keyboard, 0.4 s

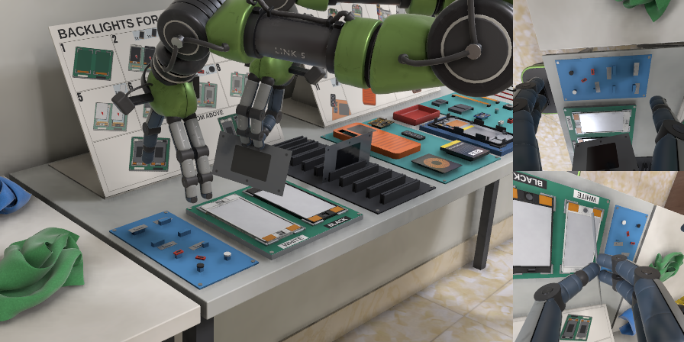R 10 421 1112, -22 93 -28, -46 -35 -82, 0, tips 0 -7 145, 12 6 146, -12 6 146. L -107 433 1005, 0 100 0, -56 1 83, 126, tips 0 75 145, 12 -74 147, -12 -74 147. Base. Camera 1366, 1 39 92, 100 -3 0

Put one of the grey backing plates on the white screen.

R> a9 f40 s5 k4 e12
